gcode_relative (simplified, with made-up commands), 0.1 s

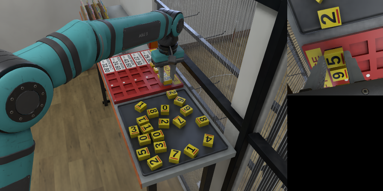R 509 656 40, -1 0 -100, -95 -32 1, 33. Camera 449 -105 606, -3 76 -65, 100 1 -4

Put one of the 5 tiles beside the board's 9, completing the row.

G91 G1 X-0.2 Y0.3 Z-1.7 A0.3 B-0.3 C0.5 S23.0
